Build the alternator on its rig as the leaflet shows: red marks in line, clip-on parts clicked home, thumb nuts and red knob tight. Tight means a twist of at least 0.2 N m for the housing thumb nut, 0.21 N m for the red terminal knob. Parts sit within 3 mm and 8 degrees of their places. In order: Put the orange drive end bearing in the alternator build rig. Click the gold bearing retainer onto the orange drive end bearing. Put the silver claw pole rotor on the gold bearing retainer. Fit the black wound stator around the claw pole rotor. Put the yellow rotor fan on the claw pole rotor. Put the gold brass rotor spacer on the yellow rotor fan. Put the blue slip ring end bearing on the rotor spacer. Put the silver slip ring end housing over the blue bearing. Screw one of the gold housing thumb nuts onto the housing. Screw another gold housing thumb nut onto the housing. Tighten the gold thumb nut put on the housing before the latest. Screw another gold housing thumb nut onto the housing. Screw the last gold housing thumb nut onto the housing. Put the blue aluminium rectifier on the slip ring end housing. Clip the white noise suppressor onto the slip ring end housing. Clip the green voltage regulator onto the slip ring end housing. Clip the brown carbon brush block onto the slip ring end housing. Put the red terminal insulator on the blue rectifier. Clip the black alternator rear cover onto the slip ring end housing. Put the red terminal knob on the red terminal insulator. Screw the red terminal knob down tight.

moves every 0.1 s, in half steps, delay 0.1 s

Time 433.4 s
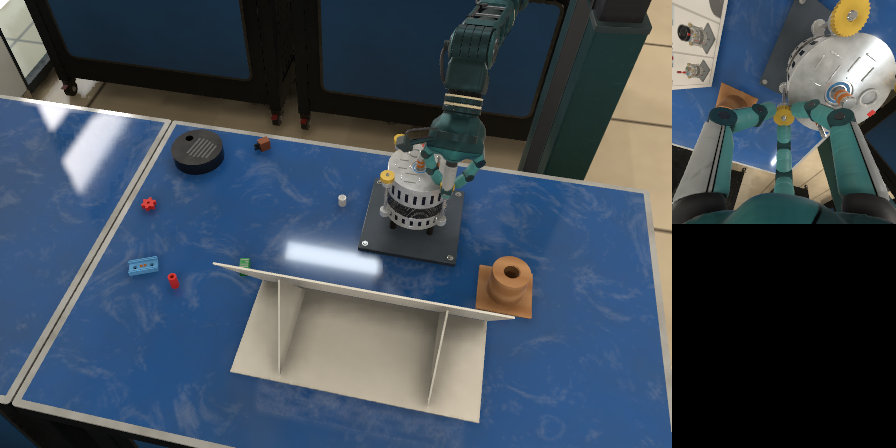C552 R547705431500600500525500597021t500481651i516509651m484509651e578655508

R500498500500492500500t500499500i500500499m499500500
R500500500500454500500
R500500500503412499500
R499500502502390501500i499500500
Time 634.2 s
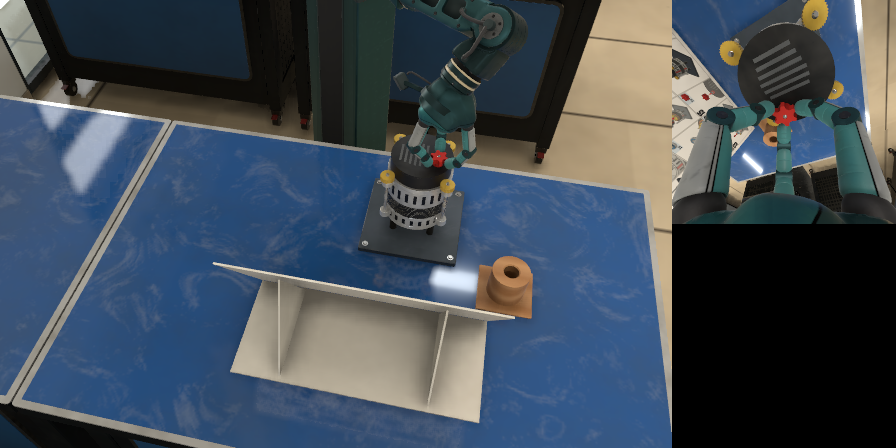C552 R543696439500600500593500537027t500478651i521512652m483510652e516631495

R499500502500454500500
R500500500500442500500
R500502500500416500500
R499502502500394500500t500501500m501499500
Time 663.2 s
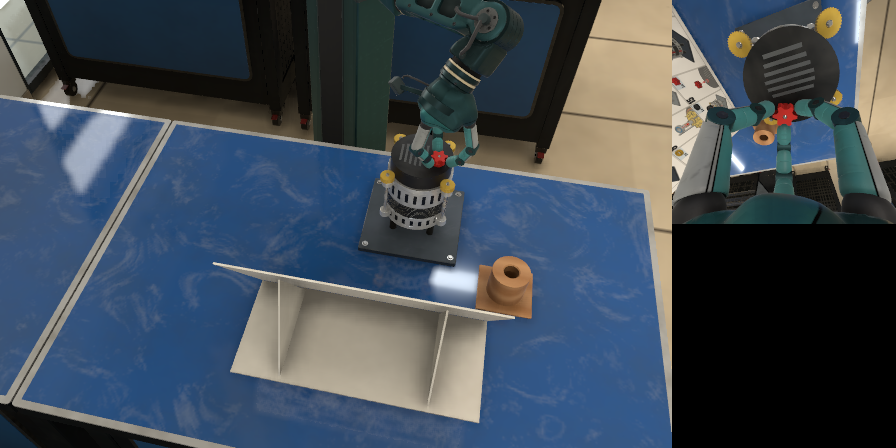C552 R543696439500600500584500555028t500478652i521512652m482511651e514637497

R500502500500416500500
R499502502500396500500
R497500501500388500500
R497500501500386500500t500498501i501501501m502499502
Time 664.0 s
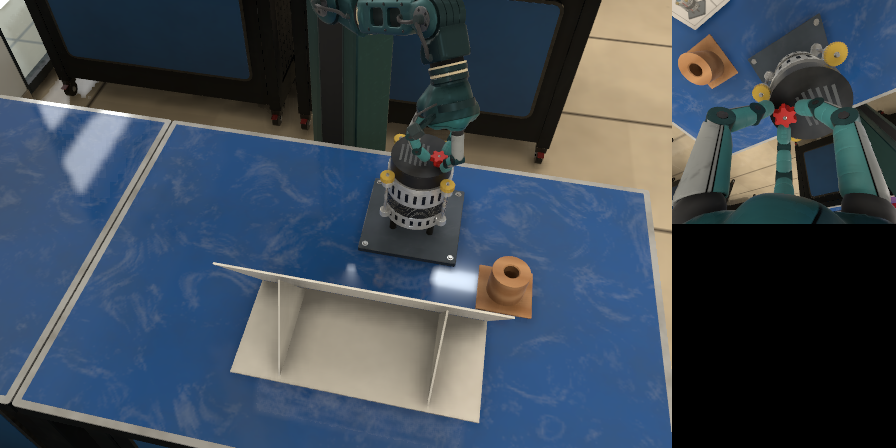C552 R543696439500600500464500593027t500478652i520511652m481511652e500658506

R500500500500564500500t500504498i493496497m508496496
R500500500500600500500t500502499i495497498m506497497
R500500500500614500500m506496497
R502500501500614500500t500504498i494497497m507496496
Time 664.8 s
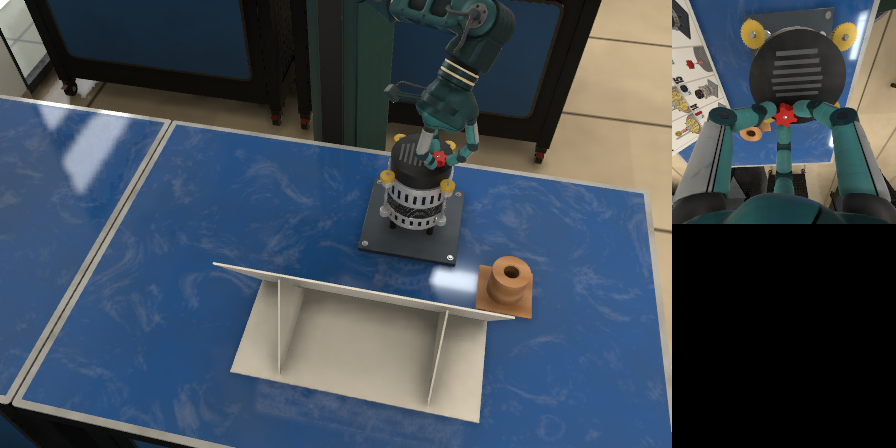C552 R543696439500600500577500564024t500480651i519511652m483510651e512644500

R500498500500542500500t500505498
R500498500500542500500
R500498500500540500500
R499498502500528500500
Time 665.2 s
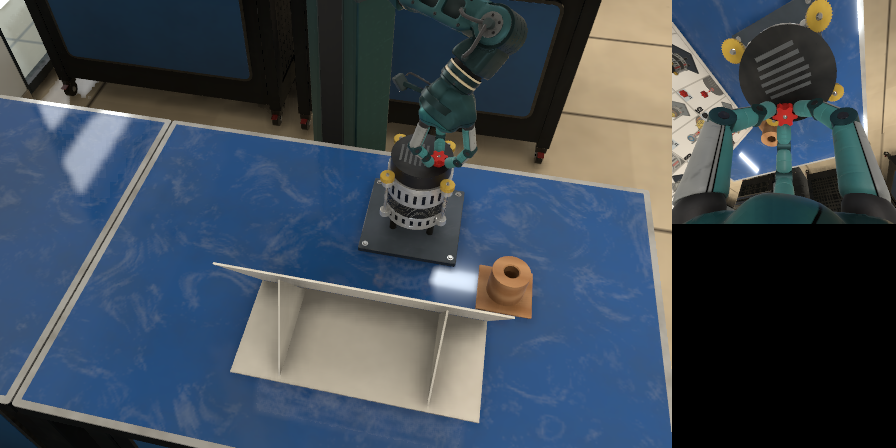C552 R543696439500600500593500537024t500480651i519511652m483510651e516632496

hold
hold
hold
Rt500503499i495496498m503498499
R500500500500496500500t500501500i499499500m501500500
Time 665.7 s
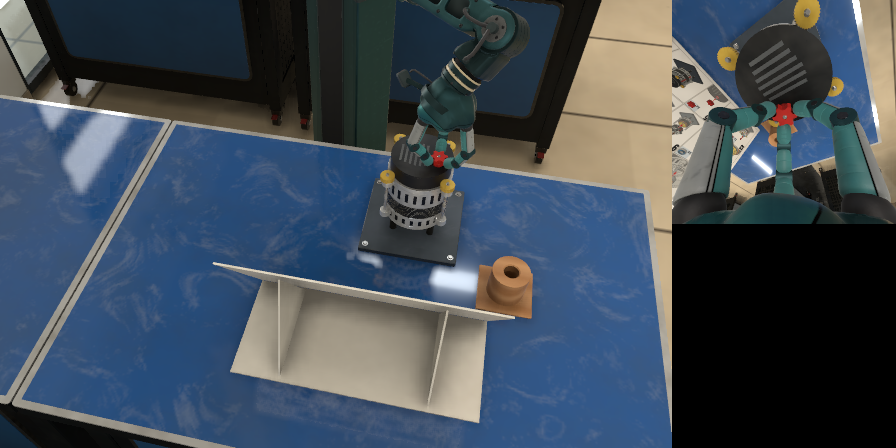C552 R543696439500600499596500529024t500480651i519511651m483510651e517626493

R500500500500482500500t500499500i501500500m499500500
R500500500500464500500
R500500500500456500500
R499500502502454501500
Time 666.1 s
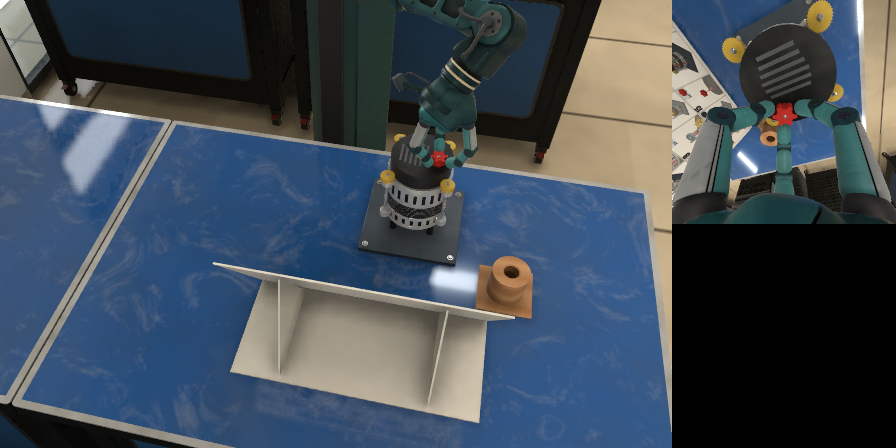C552 R543696439500600500589500545027t500478652i520512652m482510651e516633496

R499500502500450500500
R500502500500428500500
R500502500500402500500
R499500502500388500500
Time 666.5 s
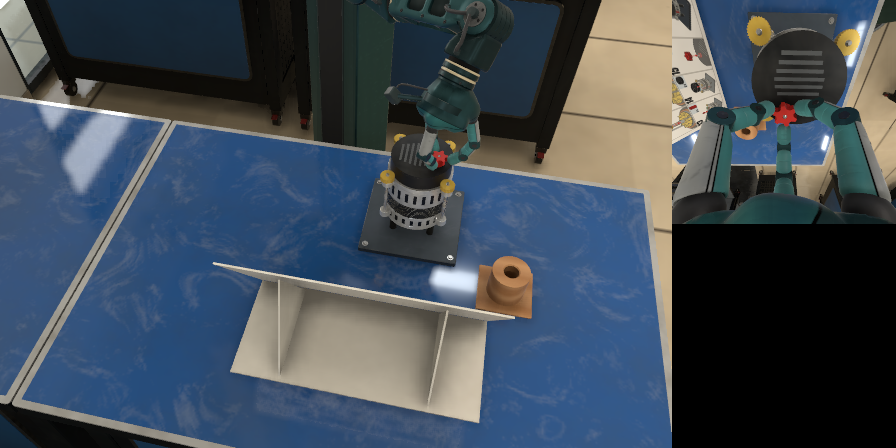C552 R544696439500600500559500580027t500478652i520512652m482510651e511645501

R497500501500386500500t500498501i501501501m500500502
R497500501500386500500m502499502
R498500499498394499500m500500501
R498500499499434497500t500503499i496498498m503498498
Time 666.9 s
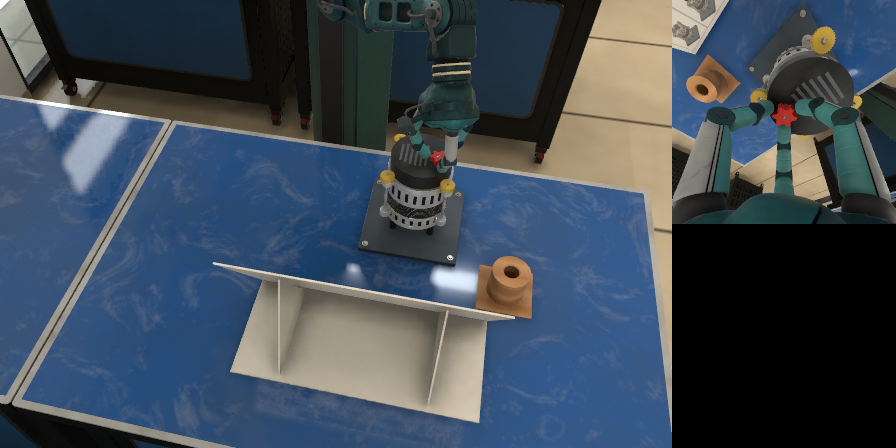C552 R543696439499600500481500598029t500477652i521512653m482511653e503656506

R498500499501484498500t500506497i491495496m507496495
R497500501502542501500t500508497i489494495m511494494
R499500502502588501500t500505498i492496497m508495496
R500500500500610500500t500503499i495497498m507496497
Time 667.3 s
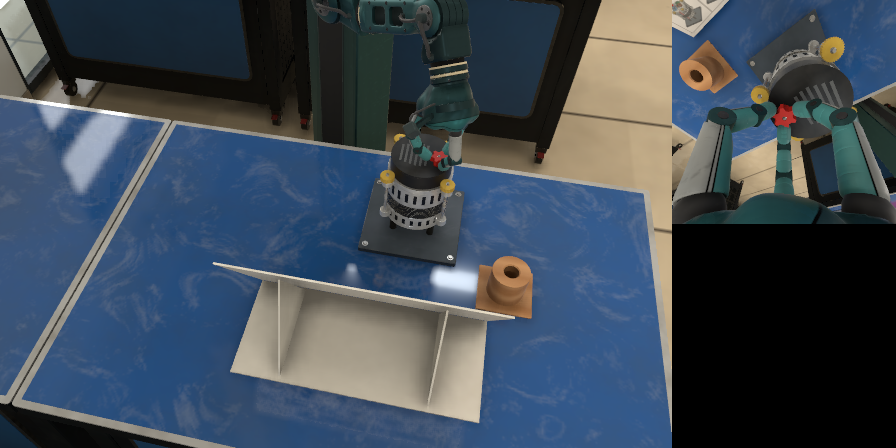C552 R543696439500600500483499599024t500480651i518510651m482510652e501658506

R501500498500614500500i496498498m506496497
R501500498499616502500i495497498m507496497
R501498498499610502500t500505498i493496497m508495496
R500498500499586502500t500506498i491495496m509495496
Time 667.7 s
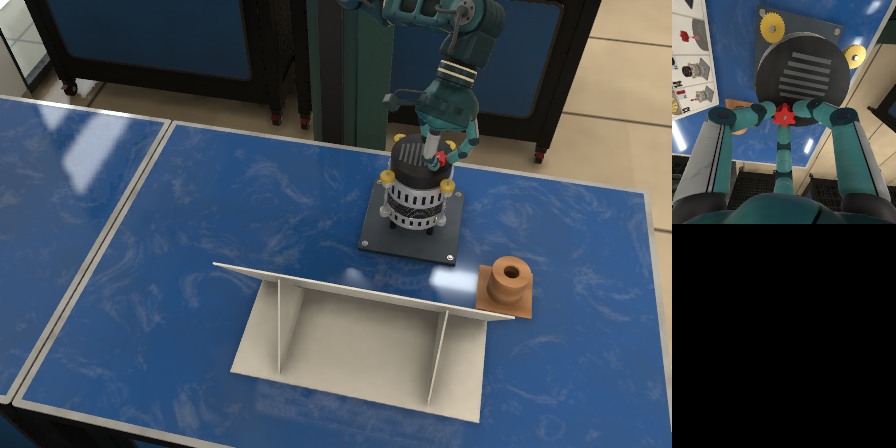C552 R543696439500600500561500579025t500480651i519511651m483510652e509649503

R500498500499558502500t500505498i493496497m506496497
R500498500500544500500t500505498i492495496m507496497
R500498500500540500500t500506498i491495496
R500500500500542500500
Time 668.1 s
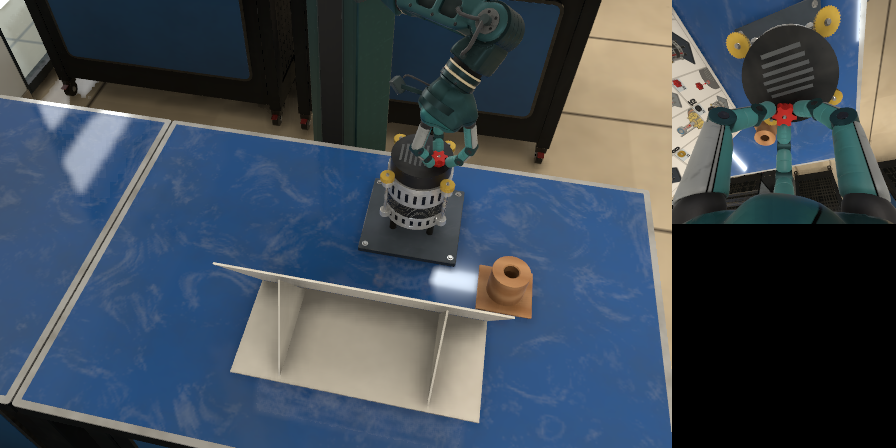C552 R543696439500600500589500546024t500480651i519511651m483510651e515636497

R500500500500534500500t500503499i495497498m504497498
R499498502t500501500i499500500m501500500
R500498500501496498500t500499500i501500500m499501500
R500500500501474498500
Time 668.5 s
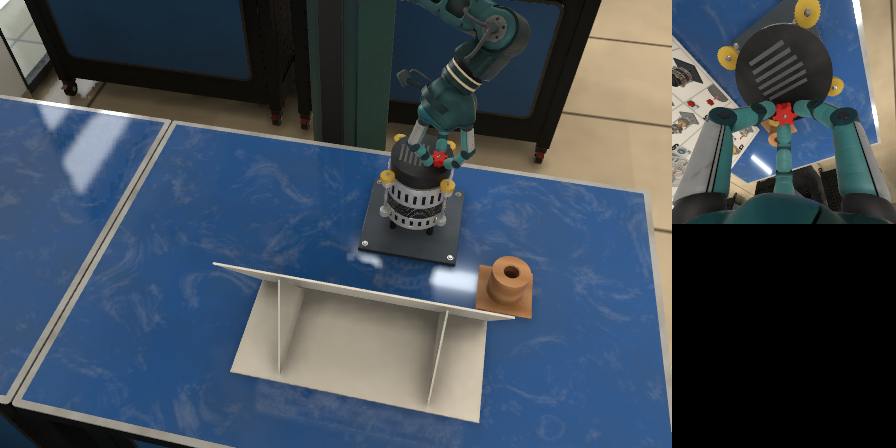C552 R543696439500600499596500529025t500479652i519511652m483510651e518625493

R500500500500460500500
R499500502499454502500
R499500502500454500500
R499502502500442500500
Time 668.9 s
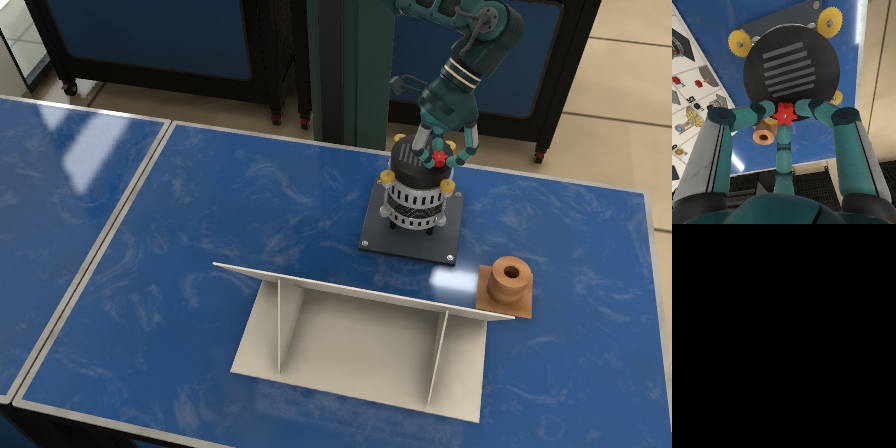C552 R543695439500600500583500555028t500478652i521512652m482510651e515637498

R500502500500416500500
R500500500500396500500
R497500501500388500500
R497500501500386500500t500498501i501501501m502499501
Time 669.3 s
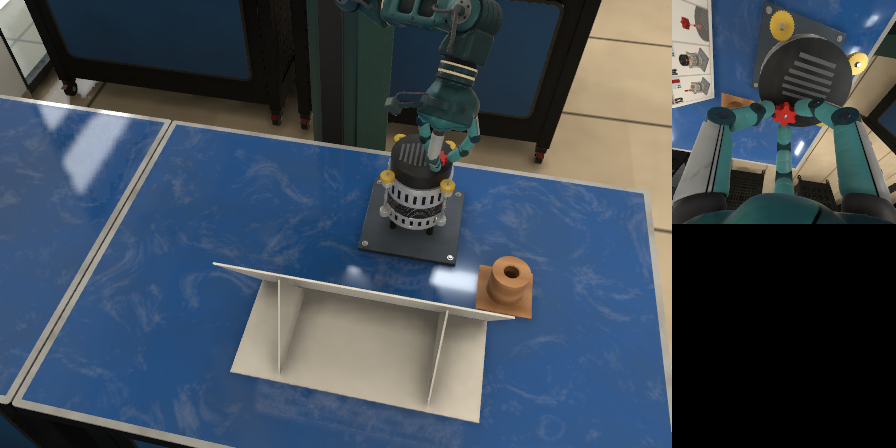C552 R544696439500600500534500594027t500478652i520512652m482510651e508650504

R497500501500386500500t500501500i498499500m502499500
R498500499498408499500t500505498i493496497m506496497
R498500499499450497500t500508497i489494495m510494495
R498500499501506498500
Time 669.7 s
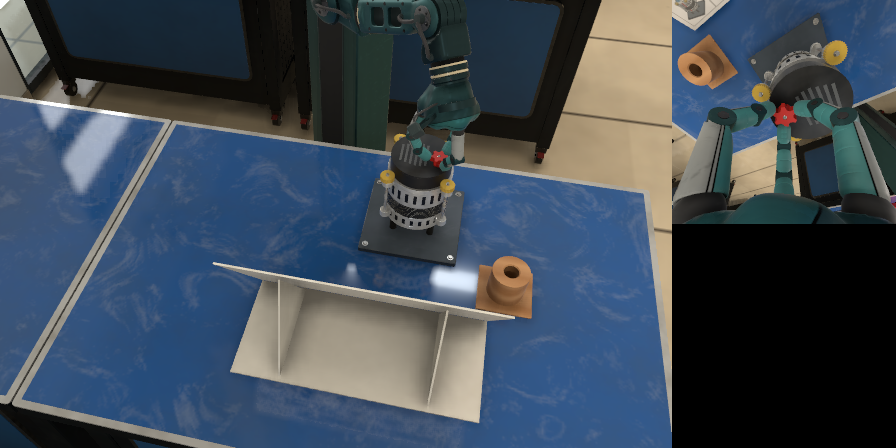C552 R543696439500600499464500593025t500480651i519511652m482510652e500658506

R498500499502564501500
R500500500502600501500
R500500500500612500500t500502499i496498498m506497497
R500500500500616500500t500504499i495497498m507496497
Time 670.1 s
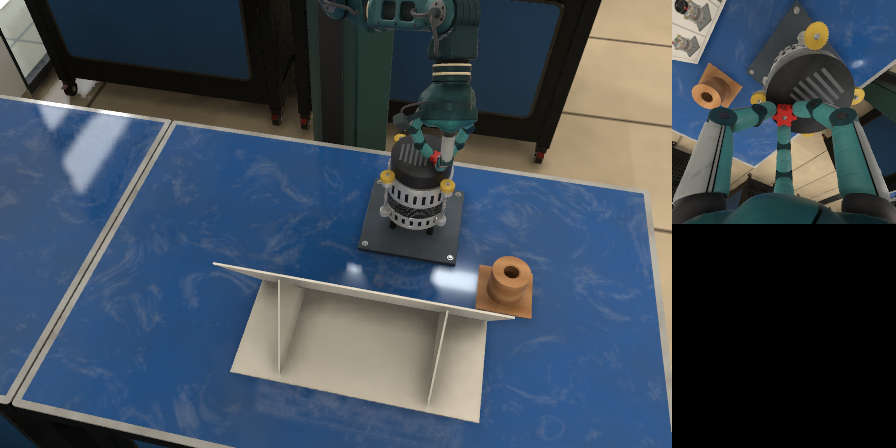C552 R543696439500600501512499599024t500480651i518511651m482510652e503656506

R500500500499616502500t500505498i493496497m508495496
R501498498499602502500t500504498i495497498m507496497
R500498500499572502500t500504498m506497497
R500498500500550500500m505497498
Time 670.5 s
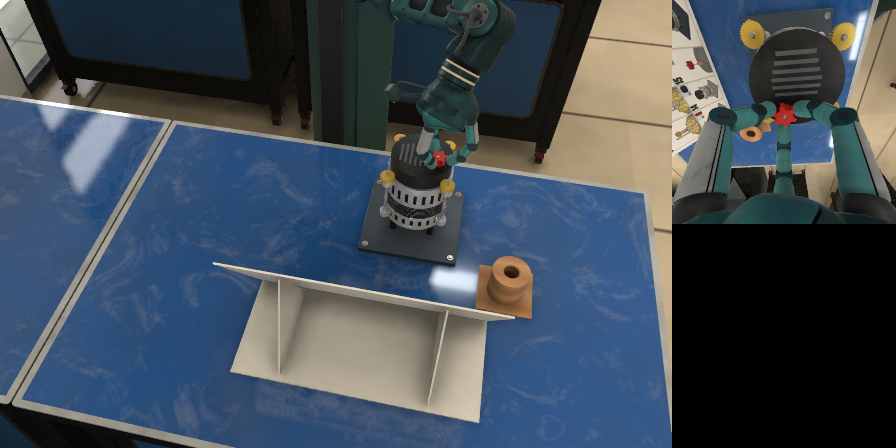C552 R543696439500600500577500563024t500480651i519511651m483510651e512643500

R500498500500542500500i494497497m506497497
R500500500500542500500t500505498i493496497m507496497
R500500500500540500500t500506498i491495496m508495496
R499498502500528500500
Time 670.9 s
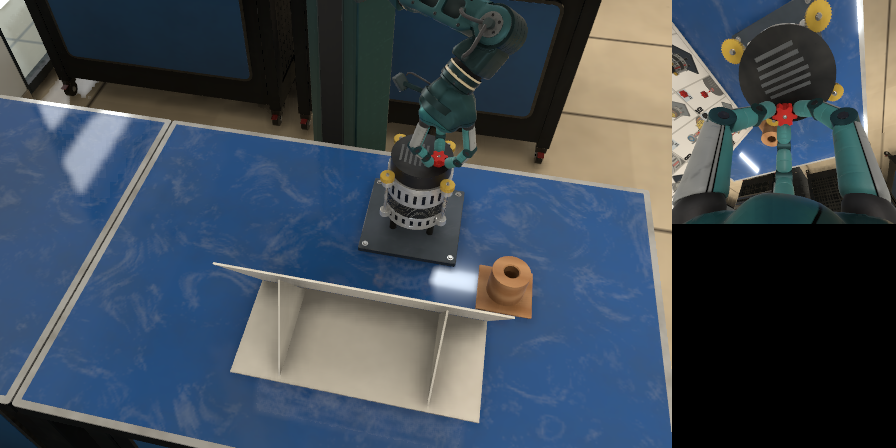C552 R543696439500600500593500536024t500480651i519511651m484510651e516632496

Rm507496497
Rt500506497
hold
Rt500505498i493496497m506496497
Rt500502500i497498499m503498499
R500500500500498500500t500499500i501500500m499500500
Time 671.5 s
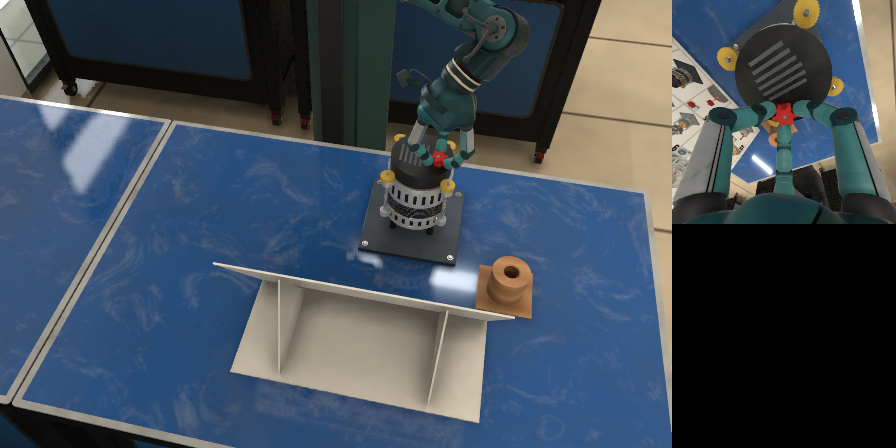C552 R543696439500600500596500529024t500480651i519511651m483510651e517626493

R500500500500484500500t500499500
R500500500500466500500
R500500500500458500500
R499500502500456500500
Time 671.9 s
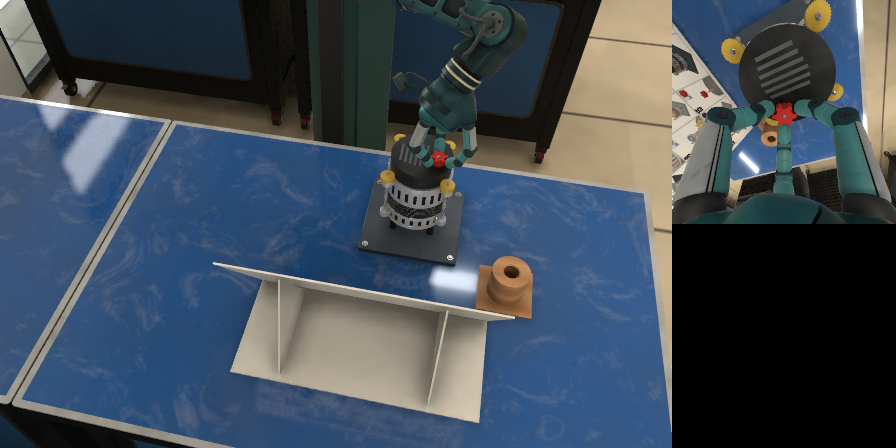C552 R543696439500600500590500544027t500478652i520512652m482510652e516632496

R499500502500452500500
R500502500500432500500
R500502500500406500500
R497500501500390500500
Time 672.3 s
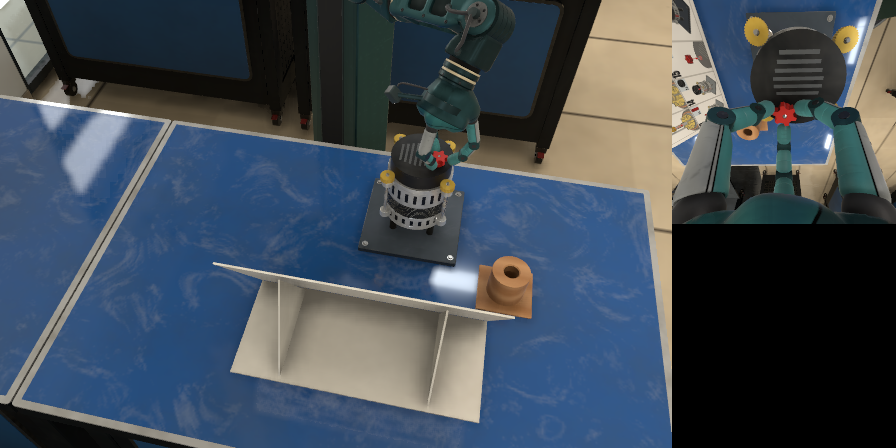C552 R544696439500600500569500572027t500478652i520512652m482510652e512644501

R497500501500386500500t500499501i501501501m500500501
R497500501500386500500t500501500i499499500m501499500
R498500499500390500500t500504499i494497498m506497498
R499500497498424499500t500508497i490494496m510494495
